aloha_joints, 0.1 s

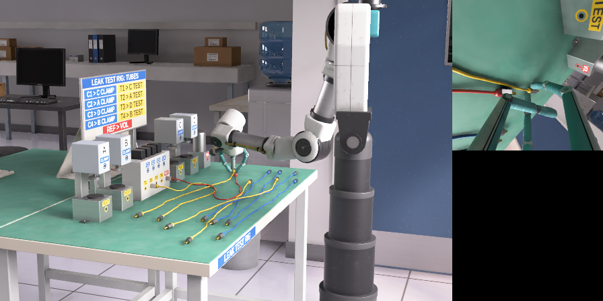R joints 12 5 26 82 -36 -71 60, 455 -647 6, 10 -66 -74, 11 -74 67, 42, tips 0 53 154, 12 7 199, -13 7 199. Torso joints 467. Base. Camera -22 1854 562, 20 -96 -18, -98 -20 0
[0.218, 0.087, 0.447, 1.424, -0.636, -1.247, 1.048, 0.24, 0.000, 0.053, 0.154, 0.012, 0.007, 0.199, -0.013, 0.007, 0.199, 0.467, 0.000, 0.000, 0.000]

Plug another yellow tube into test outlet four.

[0.218, 0.087, 0.447, 1.424, -0.635, -1.247, 1.048, 0.13, 0.000, 0.053, 0.154, 0.002, 0.002, 0.196, -0.003, 0.002, 0.196, 0.467, 0.000, 0.000, 0.000]
